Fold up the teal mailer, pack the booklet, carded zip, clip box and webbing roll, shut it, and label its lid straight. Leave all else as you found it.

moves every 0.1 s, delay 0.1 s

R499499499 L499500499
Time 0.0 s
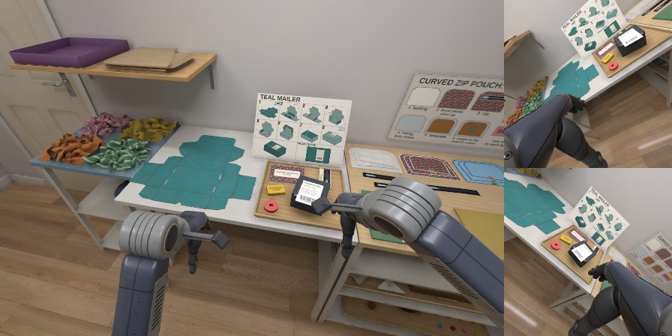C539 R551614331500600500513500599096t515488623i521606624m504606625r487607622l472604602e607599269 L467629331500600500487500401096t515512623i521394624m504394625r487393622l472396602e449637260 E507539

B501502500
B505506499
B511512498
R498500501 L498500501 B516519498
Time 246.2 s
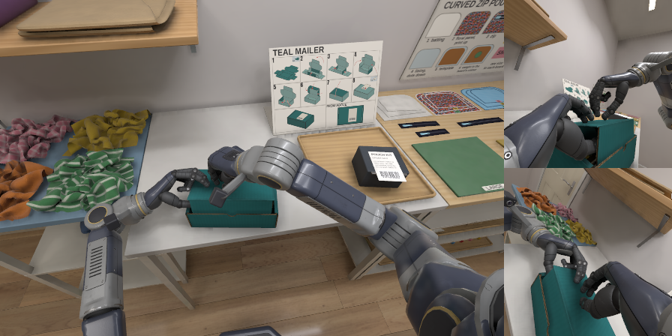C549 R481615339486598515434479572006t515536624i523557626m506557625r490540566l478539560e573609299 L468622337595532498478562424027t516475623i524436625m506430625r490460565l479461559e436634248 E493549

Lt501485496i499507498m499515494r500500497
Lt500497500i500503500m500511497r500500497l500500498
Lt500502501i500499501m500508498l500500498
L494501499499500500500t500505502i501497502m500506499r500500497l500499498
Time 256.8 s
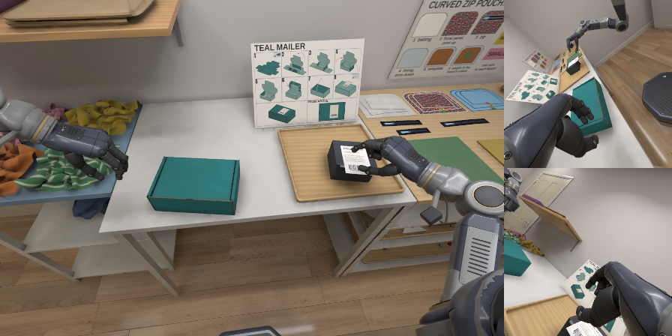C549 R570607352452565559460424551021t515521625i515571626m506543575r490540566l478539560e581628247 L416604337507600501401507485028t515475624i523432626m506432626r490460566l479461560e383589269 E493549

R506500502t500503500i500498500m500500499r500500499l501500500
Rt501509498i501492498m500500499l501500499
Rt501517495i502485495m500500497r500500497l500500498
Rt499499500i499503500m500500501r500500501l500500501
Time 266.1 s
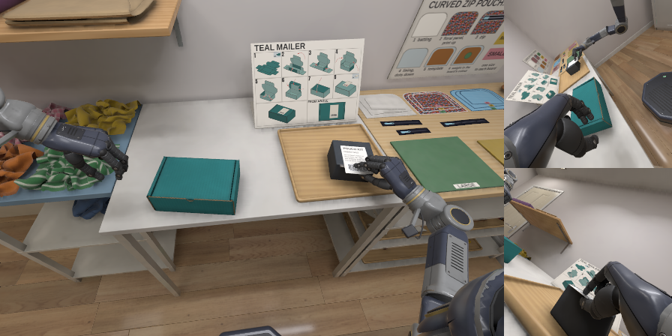C549 R578628360447550568470413539000t515537624i516557626m506544575r490540566l478539559e578629251 L416604337507600501401507485028t515475624i523432626m506432626r490460566l479461560e383589269 E493549

Rt500504500
Rt501504499i502492498m500500499
Rt502512495i503483494m501500497r500500497l501500498
Rt502519491i504476489
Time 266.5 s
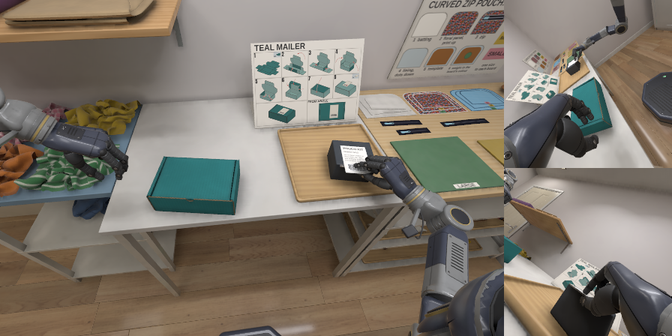C549 R578628360447550568470413539000t515540624i516557626m506544574r490540566l478539559e578629251 L416604337507600501401507485028t515475624i523432626m506432626r490460566l479461560e383589269 E493549

Rt502520491i504476489m500500497r500500497l501500497
Rm500500497r500500497
Rt501517492m500500497r500500497l501500498
R500501499m500500497r500500497l500500498
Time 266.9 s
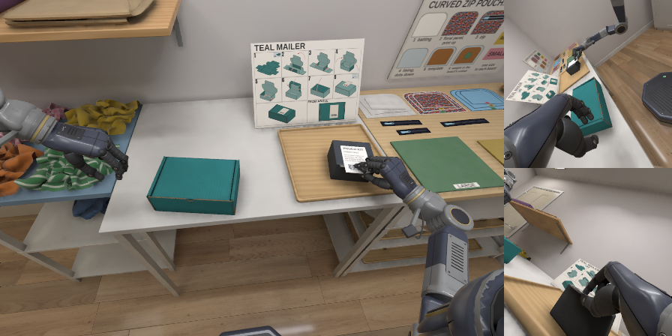C549 R578627360446549568470413539000t516542623i516555626m506544570r490540562l479539556e578629251 L416604337507600501401507485028t515475624i523432626m506432626r490460566l479461560e383589269 E493549

Rm500500497r500500497l500500498
hold
Rt500517493m500500497r500501498l500501498
hold
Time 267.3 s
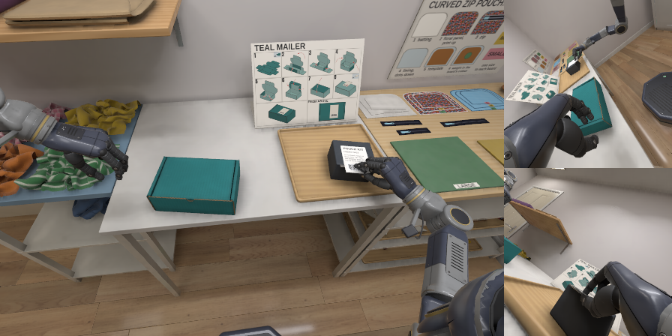C549 R578627360446549568470413539000t516542623i516555625m506544567r490540559l479540554e578629251 L416604337507600501401507485028t515475624i523432626m506432626r490460566l479461560e383589269 E493549

hold
Rm500501497r499501498l500501498
hold
hold
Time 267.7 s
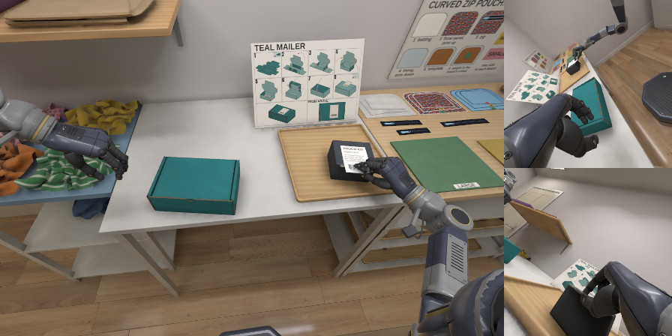C549 R578627360446549568470413539000t516542623i516555626m506545564r490541557l478541552e578629251 L416604337507600501401507485028t515475624i523432626m506432626r490460566l479461560e383589269 E493549

R500496500i504476489r500502499
R501491501
R501488501
R500487502i503481491
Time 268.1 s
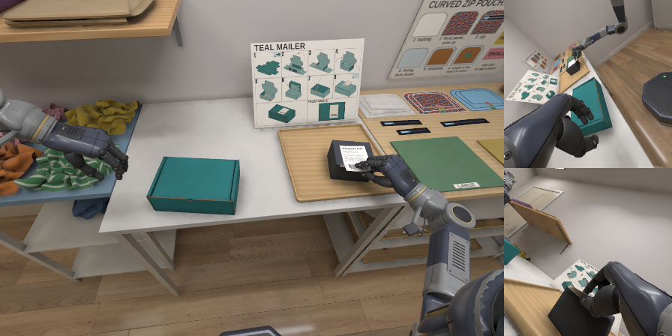C549 R578625360446550568469413539000t517540624i518550624m506545562r490543556l478541551e578629251 L416604337507600501401507485028t515475624i523432626m506432626r490460566l479461560e383589269 E493549

R501486502t499521491i502484492
R502483502i502488494
R502479503i502489495
R501476503i502490495
